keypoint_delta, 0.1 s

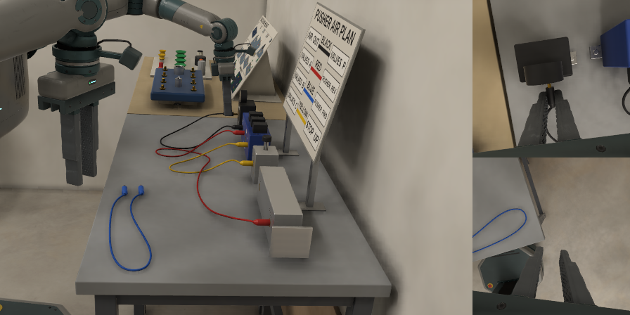R -219 376 807, 0 100 0, -36 0 -93, 28. L 13 550 1729, 12 99 1, 9 0 -100, 13. Base. Camera 604, 3 38 92, 100 -7 0

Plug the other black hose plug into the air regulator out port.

R500500500500500500500500500 L510499500499500513502500488 B500500500
